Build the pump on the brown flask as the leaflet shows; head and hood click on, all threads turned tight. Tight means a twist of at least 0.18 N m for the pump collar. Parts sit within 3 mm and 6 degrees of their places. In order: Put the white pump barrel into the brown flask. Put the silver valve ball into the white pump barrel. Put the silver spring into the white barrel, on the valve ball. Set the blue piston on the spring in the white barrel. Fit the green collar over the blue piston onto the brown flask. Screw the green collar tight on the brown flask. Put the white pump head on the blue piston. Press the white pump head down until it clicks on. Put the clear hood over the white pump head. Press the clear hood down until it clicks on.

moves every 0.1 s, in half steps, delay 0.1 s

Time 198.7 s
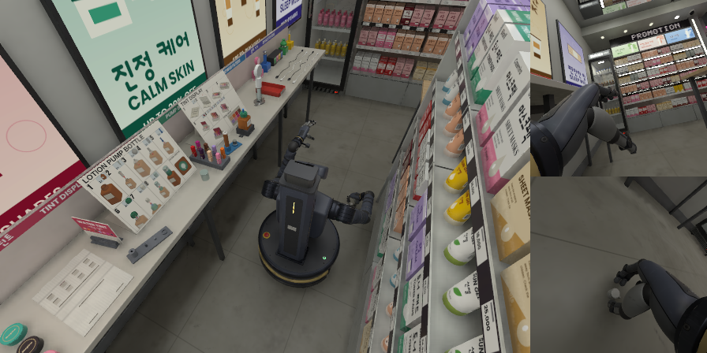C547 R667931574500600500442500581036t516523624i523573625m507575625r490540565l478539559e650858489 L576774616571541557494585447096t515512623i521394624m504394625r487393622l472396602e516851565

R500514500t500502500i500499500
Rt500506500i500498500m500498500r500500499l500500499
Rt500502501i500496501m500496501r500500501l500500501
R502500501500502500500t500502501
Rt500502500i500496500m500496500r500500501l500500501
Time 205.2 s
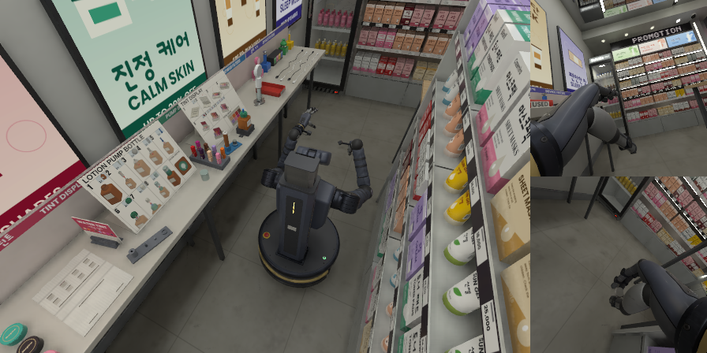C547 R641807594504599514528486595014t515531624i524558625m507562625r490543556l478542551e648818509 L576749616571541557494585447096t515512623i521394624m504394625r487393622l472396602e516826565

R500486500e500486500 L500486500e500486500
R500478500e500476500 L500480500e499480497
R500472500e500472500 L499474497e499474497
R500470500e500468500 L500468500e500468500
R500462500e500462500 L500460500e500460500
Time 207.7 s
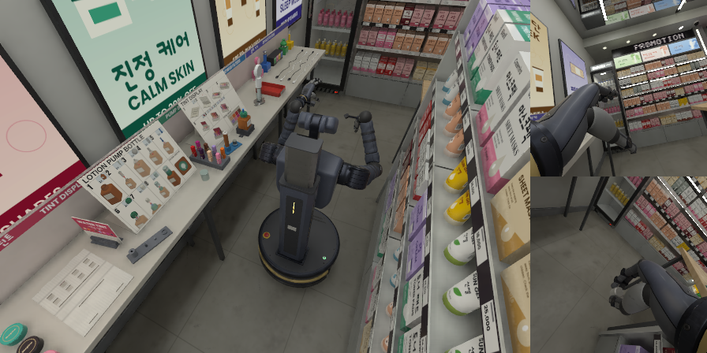C547 R641756594504599514528486595014t516531624i524559625m507562625r490543556l478542551e648768509 L576697616571541557494585447096t515512623i521394624m504394625r487393622l472396602e516776566

R500458500e500458500 L498460499e501460498
R500456500t499512496e499456502 L501456498e500458500
R500458500e499458502 L501456498e500458500
R500460500e500460500 L500460500e500460500
R500462500e500460500 L500462500e498462499
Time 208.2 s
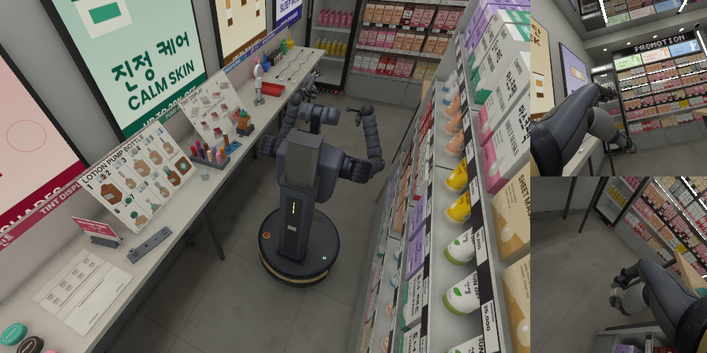C547 R641744594504599514528486595014t515531624i524559625m507562625r490543556l478542551e648757510 L576686616571541557494585447096t515512623i521394624m504394625r487393622l472396602e516765566

R500458500e500458500 L500458500e500458500
R501456498e499456502 L500456500e500456500
R501456498e499456502 L500456500e500456500
R500458500e500456500 L500458500e500458500
R500458500e500456500 L500458500e500458500
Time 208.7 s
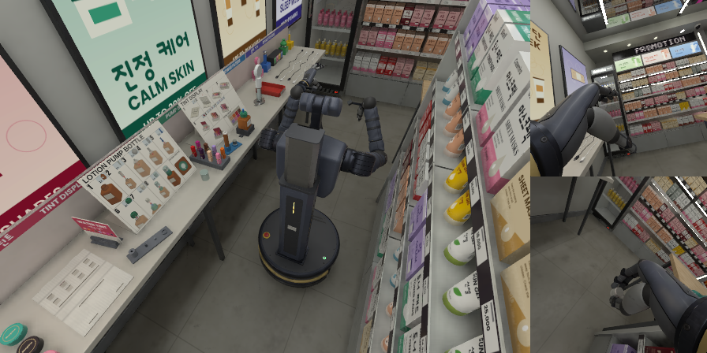C547 R641733594504599514528486595014t515531624i524558625m507562625r490543556l478542551e648746509 L576675616571541557494585447096t515512623i521394624m504394625r487393622l472396602e516754566

R500456500e499456502 L500456500e500458500
R500456500e499456502 L498456499e502456501
R500460500e500458500 L498460499e500460500
R500462500e500460500 L501462498e500462500
R500462500e500460500 L501462498e500462500
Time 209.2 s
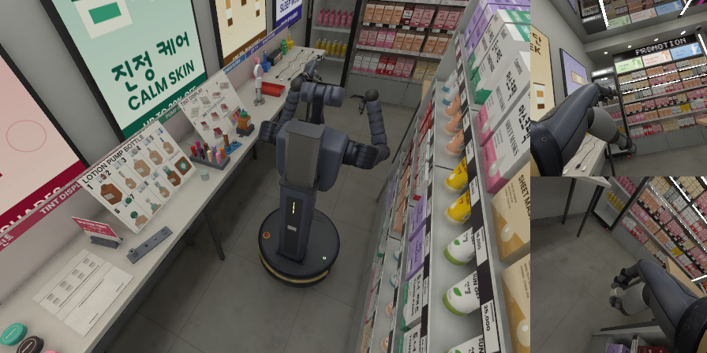C547 R641722595504599514528486595014t515531624i524558625m507562625r490543556l478542551e649735509 L576664616571541557494585447096t515512623i521394624m504394625r487393622l472396602e516742566

R498458499e499458502 L500458500e500460500
R498456499e499458502 L500456500e500458500
R500458500e500458500 L500460500e500460500
R500466500e499462497 L500466500e499464497
R501472498t502512497i498495499e500466496 L500472500e496470492
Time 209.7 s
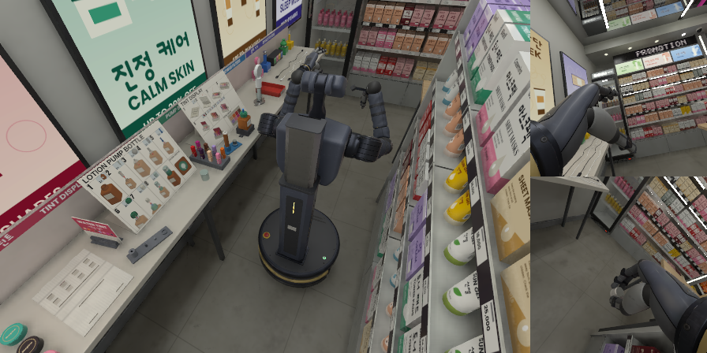C547 R641711595504599514528486595014t515531624i524558625m507562625r490543556l478542551e648724510 L576653616571541557494585447096t515512623i521394624m504394625r487393622l472396602e516732566

R500478500e500474496 L500478500e496476494
R500486500e500484500 L498484499e499484497
R500494500 L500492500e502492501
R500496500
hold
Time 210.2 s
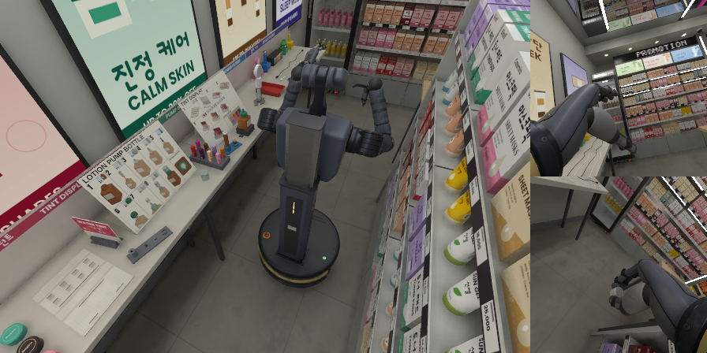C547 R641707595504599514528486595014t516531624i523559626m507562625r490543556l478542551e648718509 L576649616571541557494585447096t515512623i521394624m504394625r487393622l472396602e516727565

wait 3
R500496500 L500496500
R500490500t500512496e499488502 L500488500e500488500
R500478500e500478500 L500478500e498478499
R500468500e500466500 L498466499e498468499
R501458498e499460502 L499458497e500460500
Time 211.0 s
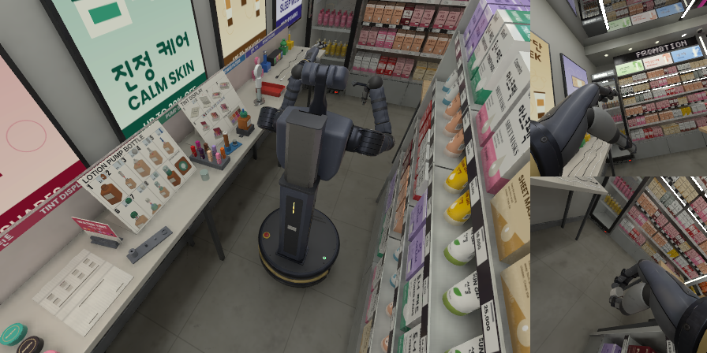C547 R641705595504599514528486595014t516531624i523559626m507562625r490543556l478542551e648716509 L576647616571541557494585447096t515512623i521394624m504394625r487393622l472396602e516724565

R501450498e500452504 L498450499e502452505
R498448499e500452506 L500448500e504450506
R500454500e500454504 L500454500e503454503
R500456500e499456502 L501458498e500458500
R500458500e500456500 L500458500e498458499
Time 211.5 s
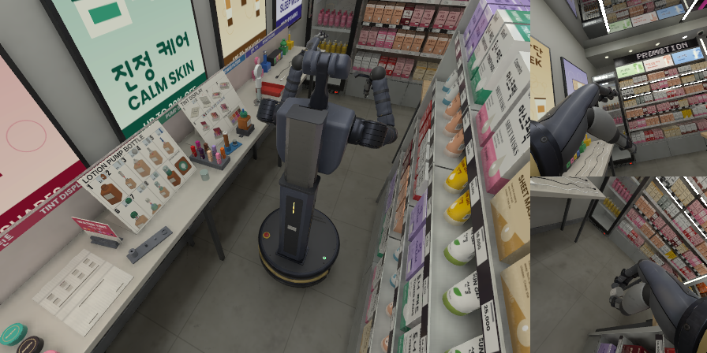C547 R641692595504599514528486595014t516531624i523559626m507562625r490543556l478542551e648704510 L576634616571541557494585447096t515512623i521394624m504394625r487393622l472396602e516712566

R500456500e500456500 L500456500e500456500
R501456498e500456500 L500456500e500458500
R500456500e499456502 L500456500e500456500
R500458500t499512497e500458500 L500460500e499460497
R500458500e500458500 L498460499e500460500
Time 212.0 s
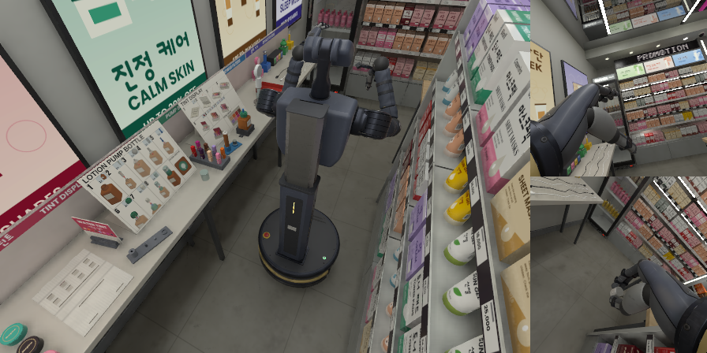C547 R641681594504599514528486595014t516531624i523559626m507562625r490543556l478542551e648692510 L576622616571541557494585447096t515512623i521394624m504394625r487393622l472396602e516700566

R500462500e500460500 L498460499e500460500
R500460500e500460500 L501458498e500460500
R501460498e500458500 L501460498e500460500
R501460498e500458500 L500460500e500460500
R498460499e500458500 L500460500e500460500
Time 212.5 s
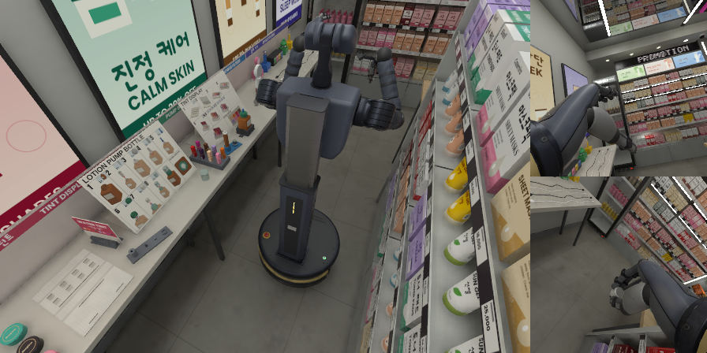C547 R641670595504599514528486595014t514531624i523559626m507562625r490543556l478542551e648681509 L576612616571541557494585447096t515512623i521394624m504394625r487393622l472396602e516689566

R498458499e499458502 L500458500e500458500
R500458500e499458502 L500458500e500458500
R500458500e499458502 L500460500e500460500
R500464500e500462500 L500464500e499464497
R500474500e500468496 L500474500e496472492
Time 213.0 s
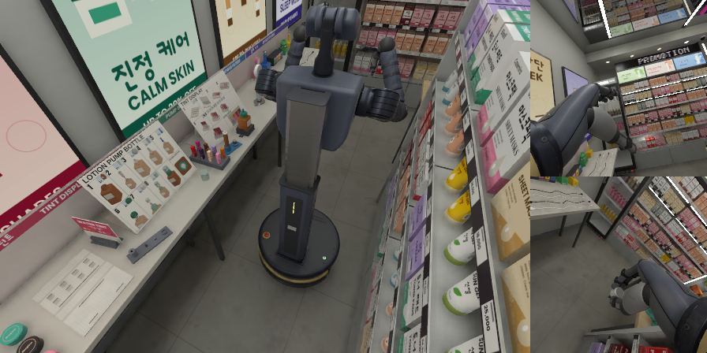C547 R641659594504599514528486595014t514531624i523559626m507562625r490543556l478542551e648670509 L576601616571541557494585447096t515512623i521394624m504394625r487393622l472396602e516678566

R500486500t502512496e500480496 L498486499e496484492
hold
L500498500
hold
hold
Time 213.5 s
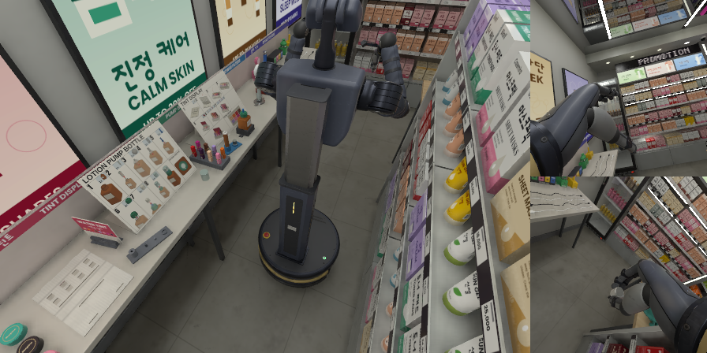C547 R641655594504599514528486595014t515531624i523559626m507562625r490543556l478542551e648666509 L576597616571541557494585447096t515512623i521394624m504394625r487393622l472396602e516675565

hold
B498500501
B490500506
B478500513
R496496494500500500500 B465499520
